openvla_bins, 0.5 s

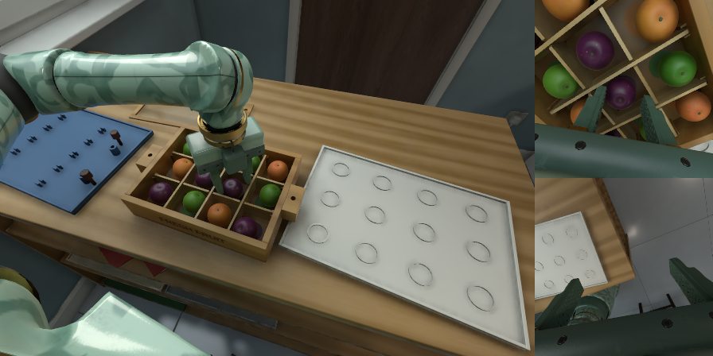R 530 -22 192, 0 61 79, 90 35 -27, 110. L -64 7 484, 0 61 79, 91 -33 26, 44. Base. Head 26 52. Camera 441, 0 -61 -79

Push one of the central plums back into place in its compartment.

128 128 128 128 128 128 255 128 128 128 128 128 128 85 128 128 128 128 128
